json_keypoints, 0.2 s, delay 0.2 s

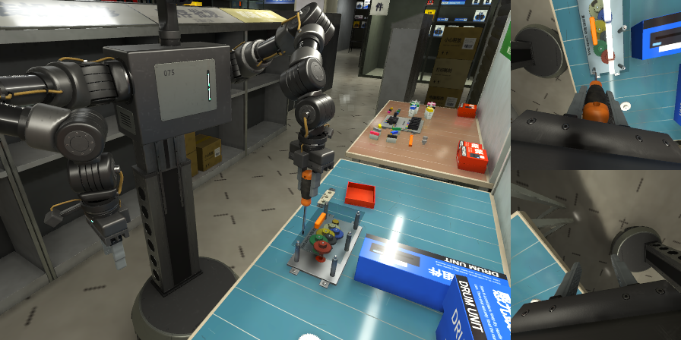R 391 -391 181, 0 0 -100, -100 0 0, 55. L 578 54 256, 0 1 -100, 99 -12 0, 33. Base. Camera 977 -538 661, -63 63 -45, 70 71 2
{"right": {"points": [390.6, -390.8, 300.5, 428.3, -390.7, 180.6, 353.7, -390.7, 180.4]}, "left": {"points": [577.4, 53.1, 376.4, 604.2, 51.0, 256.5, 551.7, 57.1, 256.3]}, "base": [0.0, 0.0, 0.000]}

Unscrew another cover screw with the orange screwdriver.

{"right": {"points": [390.7, -390.3, 300.6, 428.3, -390.3, 180.7, 353.7, -390.2, 180.5]}, "left": {"points": [621.3, 135.1, 380.5, 631.1, 131.6, 260.5, 611.5, 139.9, 260.5]}, "base": [-0.1, 0.0, 0.000]}
